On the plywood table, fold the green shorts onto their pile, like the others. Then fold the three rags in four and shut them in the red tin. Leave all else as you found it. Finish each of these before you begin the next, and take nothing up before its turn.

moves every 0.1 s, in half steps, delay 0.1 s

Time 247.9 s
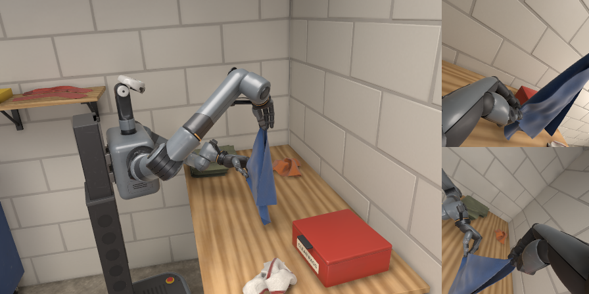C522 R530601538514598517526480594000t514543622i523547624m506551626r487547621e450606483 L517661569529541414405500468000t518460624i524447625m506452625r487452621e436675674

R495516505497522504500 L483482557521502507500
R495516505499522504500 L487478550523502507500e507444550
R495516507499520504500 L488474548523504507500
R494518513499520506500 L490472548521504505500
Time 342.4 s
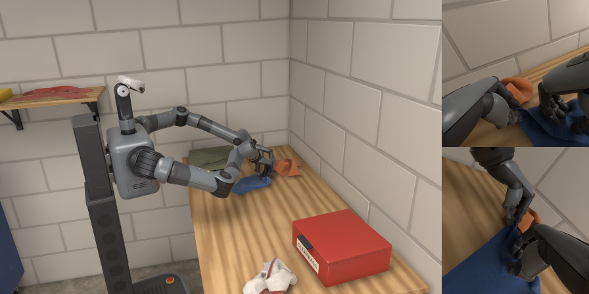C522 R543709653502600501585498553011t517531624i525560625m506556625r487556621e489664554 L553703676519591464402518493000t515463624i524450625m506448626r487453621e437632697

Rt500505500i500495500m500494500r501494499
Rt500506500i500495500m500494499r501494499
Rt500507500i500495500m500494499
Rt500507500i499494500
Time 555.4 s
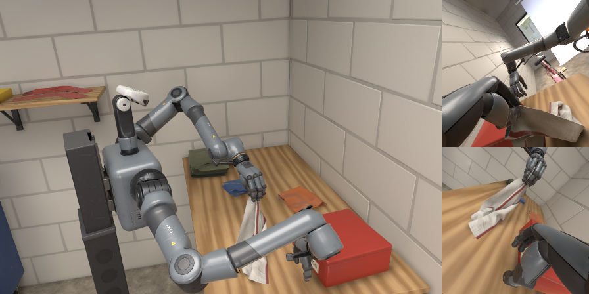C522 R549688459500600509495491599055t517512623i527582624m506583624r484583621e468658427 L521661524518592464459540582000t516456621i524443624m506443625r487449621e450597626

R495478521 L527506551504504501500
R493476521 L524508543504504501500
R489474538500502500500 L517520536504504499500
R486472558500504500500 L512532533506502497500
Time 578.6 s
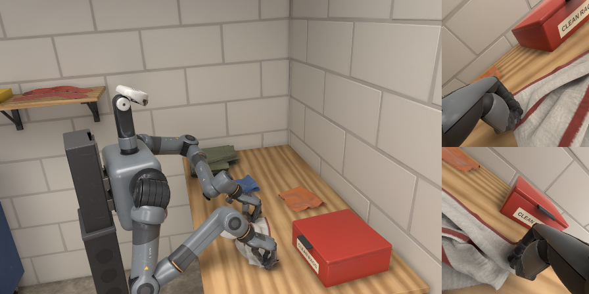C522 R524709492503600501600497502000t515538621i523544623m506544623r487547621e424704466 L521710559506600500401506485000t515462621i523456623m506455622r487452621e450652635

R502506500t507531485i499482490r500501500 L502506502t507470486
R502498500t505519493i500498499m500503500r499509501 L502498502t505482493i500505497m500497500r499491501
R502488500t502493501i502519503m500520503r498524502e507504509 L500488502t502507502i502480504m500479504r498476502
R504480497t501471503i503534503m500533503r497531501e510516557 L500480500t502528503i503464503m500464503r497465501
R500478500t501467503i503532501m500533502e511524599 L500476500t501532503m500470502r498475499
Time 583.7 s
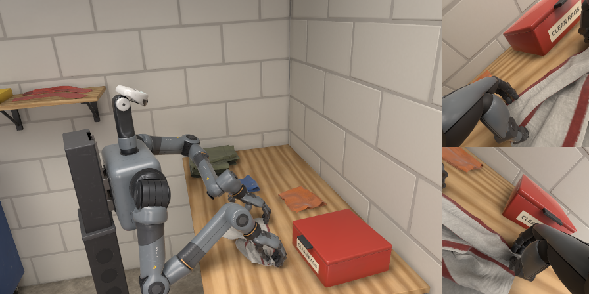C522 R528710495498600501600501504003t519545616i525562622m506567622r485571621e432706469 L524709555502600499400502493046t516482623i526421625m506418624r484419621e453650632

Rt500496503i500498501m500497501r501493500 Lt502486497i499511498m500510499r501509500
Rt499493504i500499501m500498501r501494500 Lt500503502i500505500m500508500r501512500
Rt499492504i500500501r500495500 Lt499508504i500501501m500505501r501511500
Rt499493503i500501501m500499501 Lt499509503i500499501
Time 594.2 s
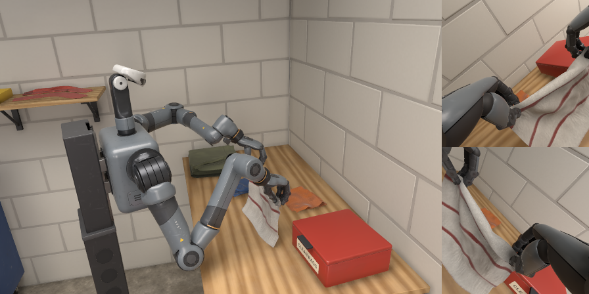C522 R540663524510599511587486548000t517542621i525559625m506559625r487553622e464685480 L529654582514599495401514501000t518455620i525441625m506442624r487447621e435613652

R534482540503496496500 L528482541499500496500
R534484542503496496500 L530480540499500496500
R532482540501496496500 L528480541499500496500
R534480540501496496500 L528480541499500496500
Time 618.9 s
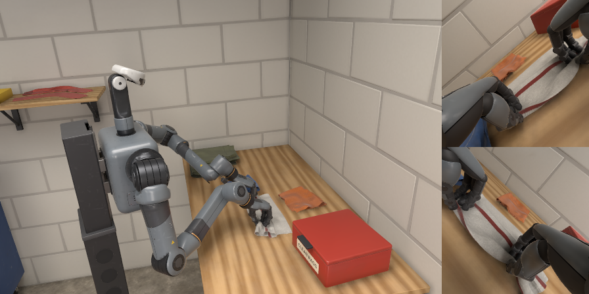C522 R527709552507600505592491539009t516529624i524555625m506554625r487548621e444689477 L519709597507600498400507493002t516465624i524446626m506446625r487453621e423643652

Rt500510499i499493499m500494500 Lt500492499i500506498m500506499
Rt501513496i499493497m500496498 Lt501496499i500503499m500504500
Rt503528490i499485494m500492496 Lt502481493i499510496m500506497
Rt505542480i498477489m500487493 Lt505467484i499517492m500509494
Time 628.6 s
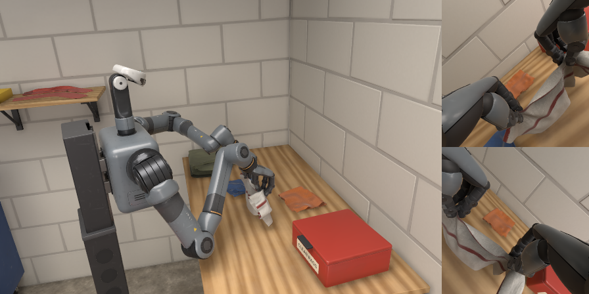C522 R530670552501600500593499536000t517536624i524551625m506551626r487547621e470683491 L520671591501600500400501491000t516466624i524451624m506452625r487452621e431623654

R504476499 L504472501500500502500
hold
L500500500
hold
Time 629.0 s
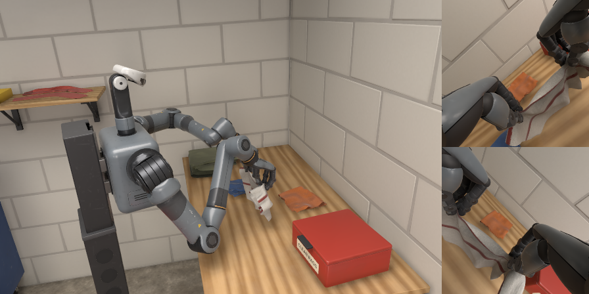C522 R531666551500600500593500536000t517536624i524551625m506551626r487547621e473682492 L521666591500600500400500491000t516466624i524451624m506452625r487452621e432621654

hold
hold
hold
hold
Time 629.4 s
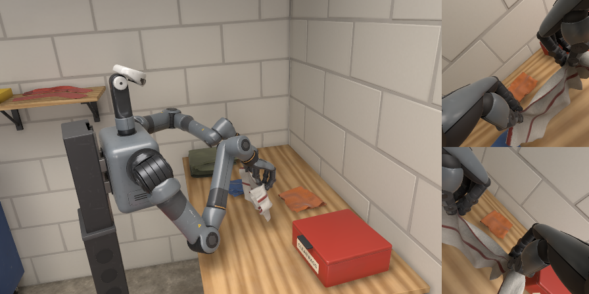C522 R531666551500600500593500536000t517536624i524551625m506551626r487547621e472682492 L521666591500600500400500491000t516466624i524451624m506452625r487452621e432621654

hold
hold
hold
hold
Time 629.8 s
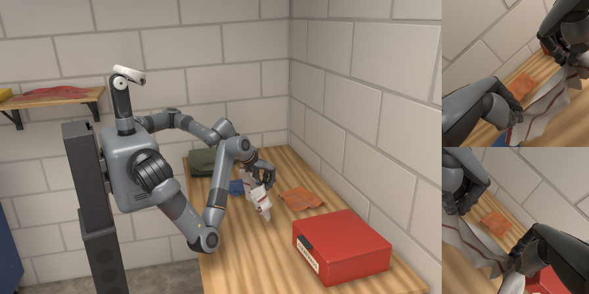C522 R531666551500600500593500536000t517536624i524551625m506551626r487547621e472682492 L521666591500600500400500491000t516466624i524451624m506452625r487452621e432622654

hold
hold
hold
hold
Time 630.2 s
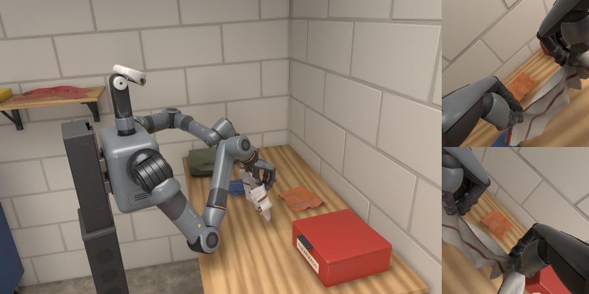C522 R531666551500600500593500536000t517536624i524551625m506551626r487547621e472682492 L521666591500600500400500491000t516466624i524451624m506452625r487452621e432622654

hold
hold
hold
R517504504500498500500 L517504506500502498500
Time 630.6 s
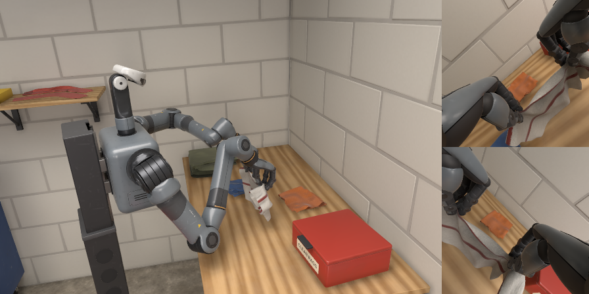C522 R531666551500600500593500536000t517536624i524551625m506551626r487547621e472682492 L521666591500600500400500491000t516466624i524451624m506452625r487452621e432622654

R534508510502496498500 L534508510499504496500
R542510511501496496500 L544510510499504496500
R544510510501496496500 L544510510501504496500
R542508511503494496500 L542508511501504494500
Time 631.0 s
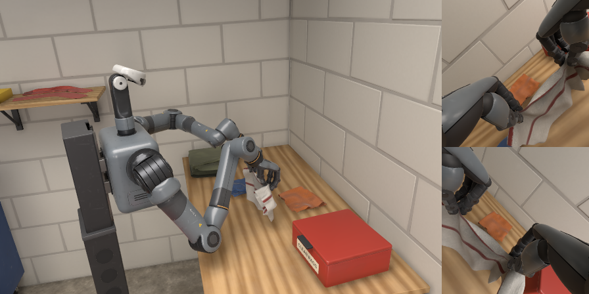C522 R538668553502600500592498538000t517536624i524551625m506551626r487547621e475681492 L529668593502600500400502493000t516466624i524451624m506452625r487452621e435623652

R540508511503494494500 L540508511499504494500
R540508511503496494500 L540510511499504494500
R538512509503496496500 L538512509501504494500
R519520504503498494500 L519520506501504494500e502506498
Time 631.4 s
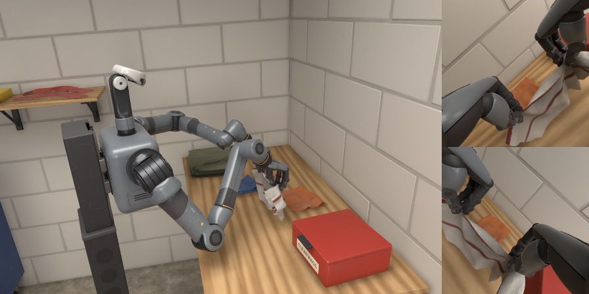C522 R547670556506600503591494541000t517536624i524551625m506551626r487547621e477680492 L537670595506600500400506497000t516466624i524451624m506452625r487452621e437625649

R500530498503500492500 L500528500501502492500
R490532497503500492500 L490532497499500490500
R486532498505500491500 L486532498499500490500
R481530496505500491500 L481530496501500492500
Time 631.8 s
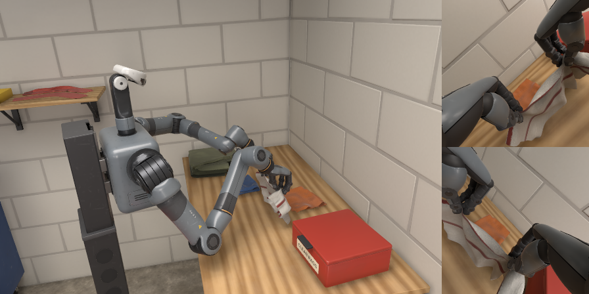C522 R547676556511599505590488542000t517536624i524551625m506551626r487547621e471683488 L538676595512599500401512498000t516466624i524451624m506452625r487452621e435629650

R475528493503500494500 L475528495501500492500
R471526492501500494500 L471526494499500494500
R471524492503500496500 L469524492499500494500
R471526492503500496500 L471524492499500494500
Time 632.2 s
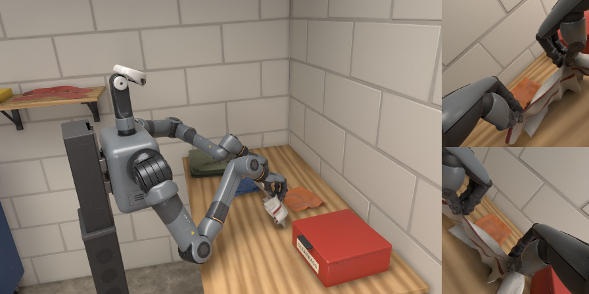C522 R542682555516598507589482542000t517536624i524551625m506551626r487547621e462686482 L533682594517598500402517498000t516466624i524451624m506452625r487452621e430635652

R471526492501500496500 L471526494499500494500
R471526494501500496500 L471526494
R471524494 L471526492502500498500e482512504
R471526494502500498500 L473524494502498498500
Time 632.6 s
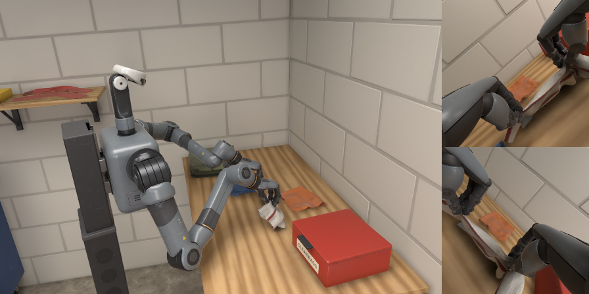C522 R536687553519598509589479541000t517536624i524551625m506551626r487547621e454688478 L527687593521598500402521498000t516466624i524451624m506452625r487452621e425639653

R473526492 L473524494500500498500
R473524492500500498500 L471524494500500498500
R473524494500500498500 L471526494500500498500
R473524494502500498500 L471526492500500498500
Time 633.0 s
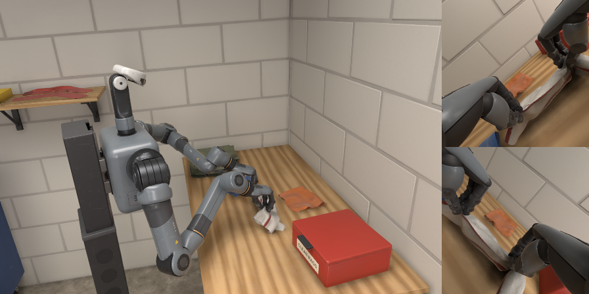C522 R530693551521597509588477541000t517536624i524551625m506551626r487547621e446689474 L521693591523597501403523498000t516466624i524451624m506452625r487452621e420642654

R473524494 L475522493500500498500
R483514494 L485512496500500498500
L494504499
hold
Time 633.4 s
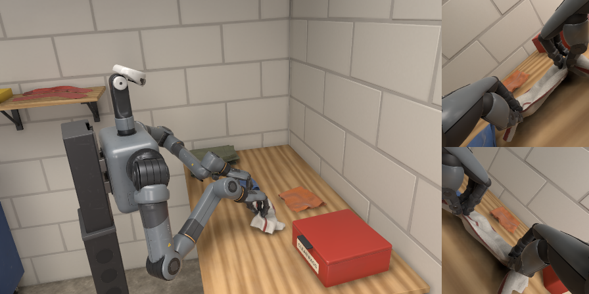C522 R526696550522597510588476541000t517536624i524551625m506551626r487547621e441688471 L516696590524597501403524498000t516466624i524451624m506452625r487452621e417645654

hold
L500500500
R498500500
R496502501 L498500498
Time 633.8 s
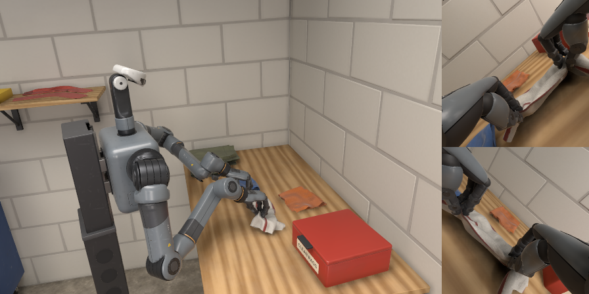C522 R526696550522597510588476541000t517536624i524551625m506551626r487547621e441688471 L516696590524597501403524498000t516466624i524451624m506452625r487452621e417645654

R490510497 L492498497
R483518496 L485498494500500502500
R479520495498500502500 L481498492
R481518494e488496485 L481498492500500502500
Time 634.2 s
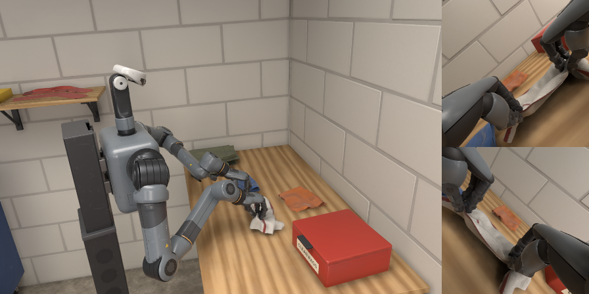C522 R522700550521597510588477541000t517536624i524551625m506551626r487547621e437688470 L513696589523597501403523498000t516466624i524451624m506452625r487452621e416645654

R481520496498500502500 L483498492501500504500
R479520497 L483498492
R479520495498500502500 L481496492498500502500e497492504
R481516496 L483498494498500502500
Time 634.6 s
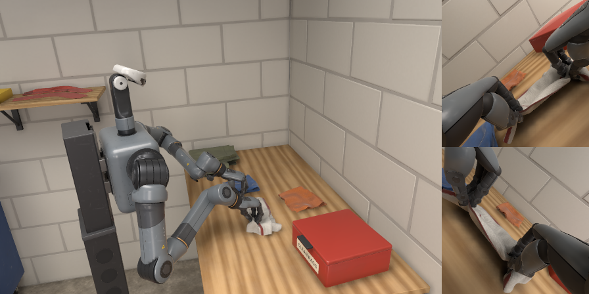C522 R518704549519598509589479541000t517536624i524551625m506551626r487547621e434687467 L509696588521598500402521498000t516466624i524451624m506452625r487452621e415644655

R490510497500500502500 L492498497
R498504498
L500500500
hold
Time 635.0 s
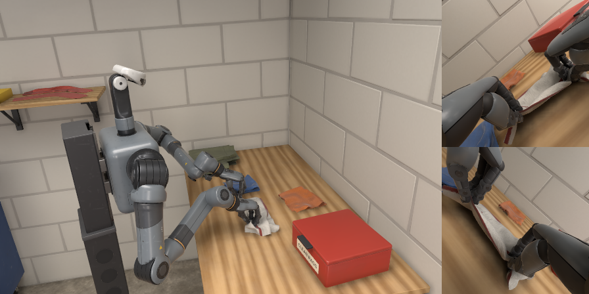C522 R517705549519598509589479541000t517536624i524551625m506551626r487547621e433687467 L508696587521598500402521498000t516466624i524451625m506452625r487452621e415644655

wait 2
Rt505536482i498479490m500490494r500504501
Rt502513494i500499498m500505498r499512501
Rt500488500i502518501m500523501r498522501
Rt500479500i502525500m500519500r498524501
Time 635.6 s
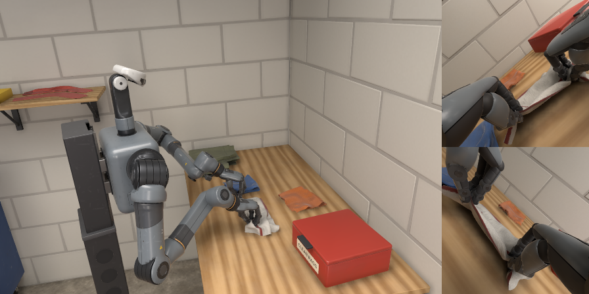C522 R517705549519598509589479541001t517537623i524553625m506555625r487555622e433687467 L508696587521598500402521498000t516466624i524451625m506452625r487452621e415644655

Rt500475501i502526499m500516499r499515499
Rt500487500i501513499m500509499r499510499
hold
Rt500501500i500499500m500503500
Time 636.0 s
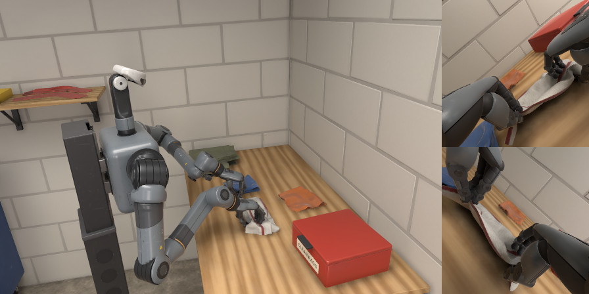C522 R517705549519598509589479541045t517516624i526578625m506575625r485575621e433687467 L508696587521598500402521498000t516466624i524451624m506452625r487452621e415644655

hold
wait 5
R498498498
R497496496498500502500
R495496495
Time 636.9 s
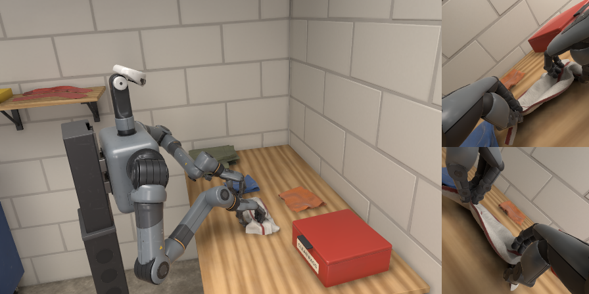C522 R517705548518598509589480541044t517517624i526577625m506577625r485577621e433687466 L508696587521598500402521498000t516466624i524451625m506452625r487452621e415644655

R495496495498500502500
R495496495
R495494495498500502500
R497490494499500504500
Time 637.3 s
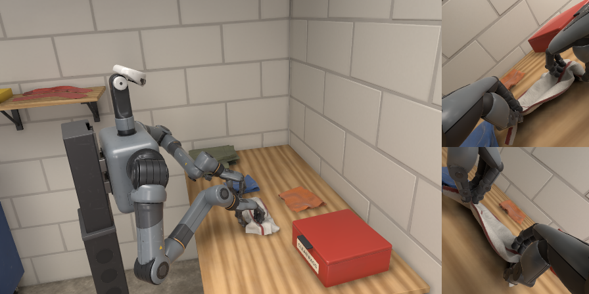C522 R516704547517598508589481541044t517517624i526577625m506577625r485577621e432687466 L508696587521598500402521498000t516466624i524451625m506452625r487452621e415644655

R501484496499502506500
R501480496497504506500
R501478496497504504500
R501478496497502504500
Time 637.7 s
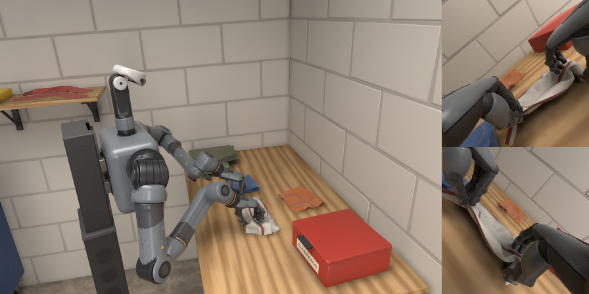C522 R515701546513599506591486540044t517517624i526577625m506577625r485577621e435688468 L508696587521598500402521498000t516466624i524451625m506452625r487452621e415644655

R501478496497502506500
R502484498
R502492500
hold
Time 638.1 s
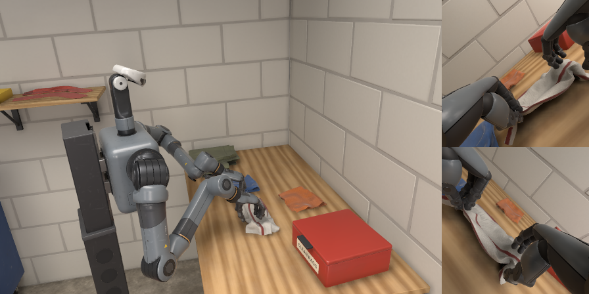C522 R516697545510599504591489539044t517517624i526577625m506577625r485577621e438688470 L508696587521598500402521498000t516466624i524451625m506452625r487452621e415644655

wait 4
R498500500
hold
hold
R500502500500502500500
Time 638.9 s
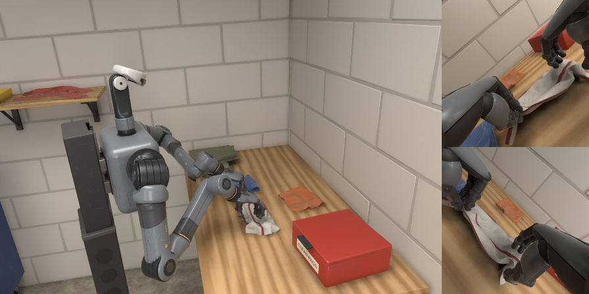C522 R516697545510599504591489539044t517517624i526577625m506577625r485577621e437688470 L508696587521598500402521498000t516466624i524451625m506452625r487452621e415644655

R498504498500512502500 L500500500500504500500
R496504497502522502500 L500500500500508500500
R494504499502528502500 L500498502500510502500
R494506499500528502500 L500498502500512502500
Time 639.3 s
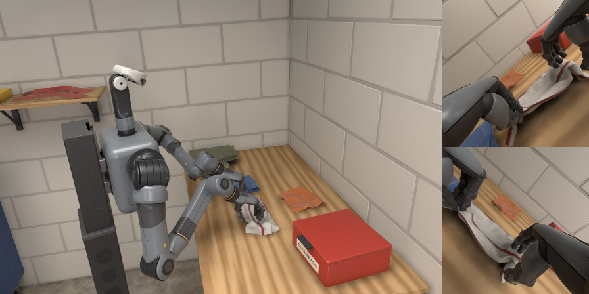C522 R515697545509600504596490526044t517517624i526577625m506577625r485577621e435689474 L508696587520598499402520502000t516466624i524451624m506452625r487452621e415643656

R496506499500528502500e504502512 L500500500500512500500
R496506497500528502500e516500500 L500500500500510500500
R496506497500528502500 L500500500500510502500
R496506499502528502500e511502509 L500500500500510502500
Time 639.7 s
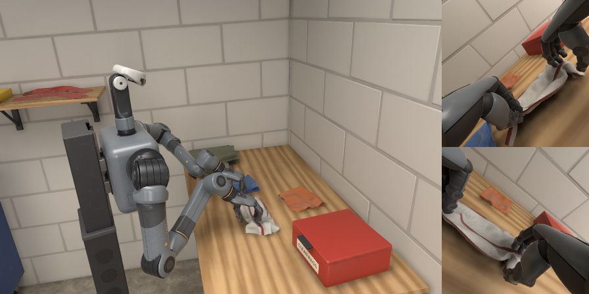C522 R514699544508600502600492505044t517517624i526577625m506577625r485577621e436690476 L508696587519598498402519510000t516466624i524451624m506452625r487452621e414640657

R494504499502526502500e521500503 L500500502500510500500
R494506497500526502500 L500500502500510500500
R496506497500528502500e514502514 L500498500500512502500
R496506499501528504500e521500509 L498498500500512502500
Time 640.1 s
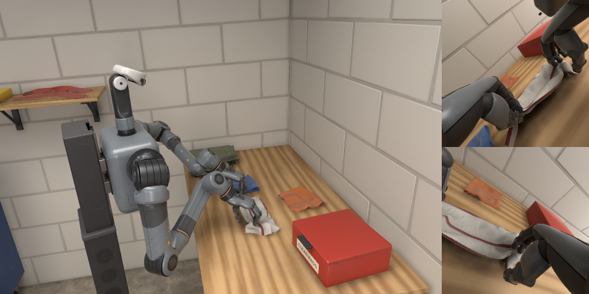C522 R512700544508600502598493484044t517517624i526577625m506577625r485577621e439690478 L508695588518598497403519518000t516466624i524451624m506452625r487452621e414638658

R496506499501526504500 L500500500500510500500
R496506499502528502500 L500502502500510500500
R494506497502528502500 L498500502500510502500
R494506497500526502500 L498498500500510502500
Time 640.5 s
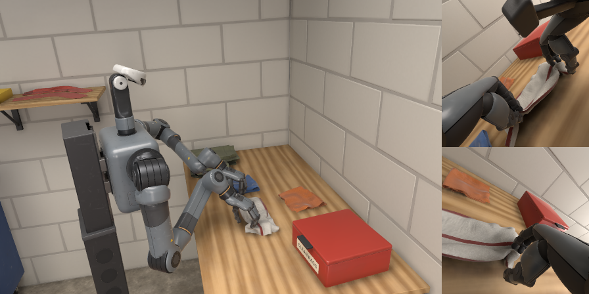C522 R511702543506600502593495464044t517517624i526577625m506577625r485577621e439690483 L508696588517598495405518526000t516466624i524451624m506452625r487452621e413635659

R498512498500516502500 L500498498
R500520500
R500520500e501500490
R500518498
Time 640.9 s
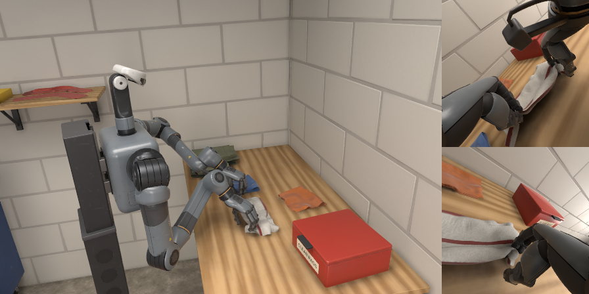C522 R511705543505600501590496458044t517517624i526577625m506577625r485577621e438690484 L508695588517598495406517528000t516466624i524451624m506452625r487452621e414634659

R500512500 L500500500
hold
hold
hold
hold
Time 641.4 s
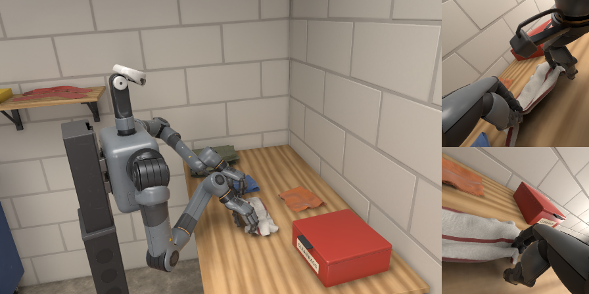C522 R511706543505600501591496458044t517517624i526577625m506577625r485577621e438690483 L508695588517598495406517528000t516466624i524451624m506452625r487452621e414634659

hold
Re535496475
Re571490454
Re584482448
Re586476452
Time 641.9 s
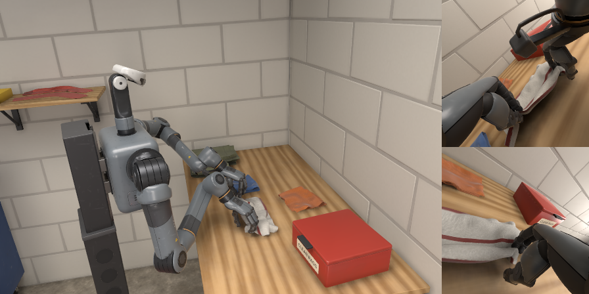C522 R511707543506600501590495458044t517517624i526577625m506577625r485577621e450688476 L508696588517598495406517528000t516466624i524451624m506452625r487452621e414634659

R500498500e585470458
Re582464465
R500498502e581458469
Re577454474
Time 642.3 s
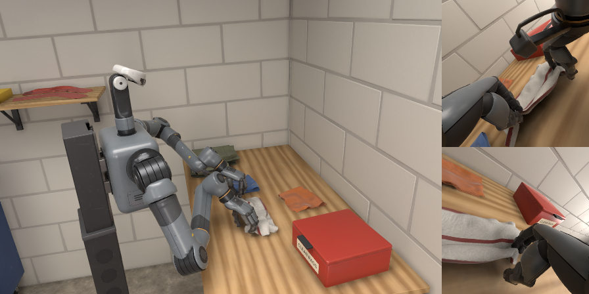C522 R511706543506600501590495458044t517517624i526577625m506577625r485577621e467681468 L508695588517598495406517528000t516466624i524451624m506452625r487452621e414634659

Re576450478
Re572446482
Rt500502500i500498500m500498500r500498500e571440488
R500490500t500506500i500495500m500495500r500495500e564442493
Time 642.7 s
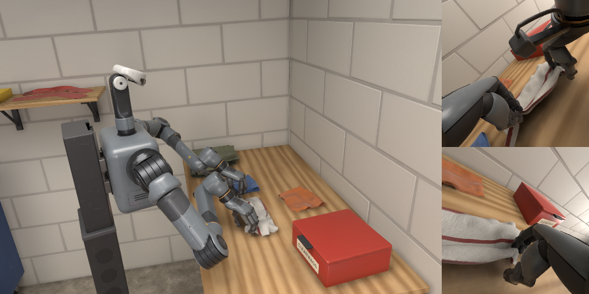C522 R511707543506600501590495458044t517517624i526577625m506577625r485577621e483669464 L508695588517598495406517528000t516466624i524451624m506452625r487452621e414634659

R502478500e556442497
R502472500t500502500i500499500m500499500r501494500e550444499
R502472500t500512498i500494499m500497499r500495500e547442502
R500482500500508502500t500501500i500499500m500499500r500498500e558424514 L500500500500504500500
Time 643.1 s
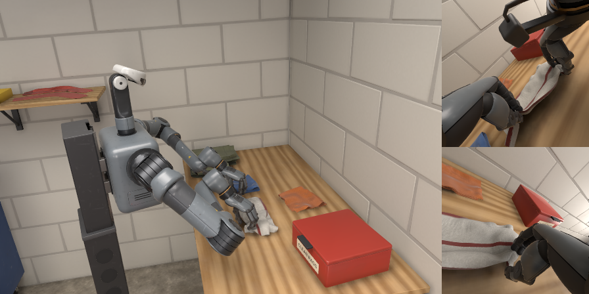C522 R512701543506600501590495457033t517523623i526572624m506573624r485570621e495657463 L508696588517598495406517528000t516466624i524451624m506452625r487452621e414634659

R498492498498520502500t500510498i500494499m500496499r500497500e565414530 L500500500500506500500
R500498498498528502500t500495501i500501501m500500501r500502500e554422539 L498500502500506500500
R500500498498530502500e540438539 L498500502500506500500
R500500498498530502500e529452536 L498500502500508500500
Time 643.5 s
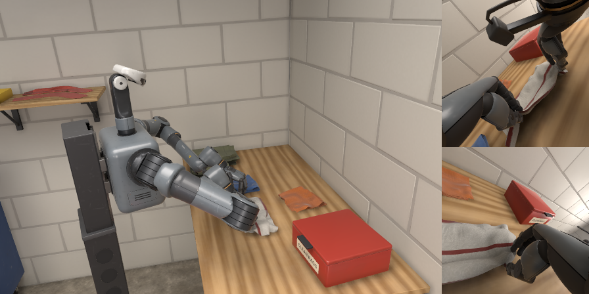C522 R512701543505600500581496442029t517525623i526570625m506571625r485570621e506640470 L508695588516598494407517532000t516466624i524451624m506452625r487452621e414633659

R497500496498530502500i500501500e523462533 L498500502500508500500
R500500498498528502500e518466530 L500498500500506500500
R500502498498528502500e514472528 L500500500500506500500
R498508500498518502500
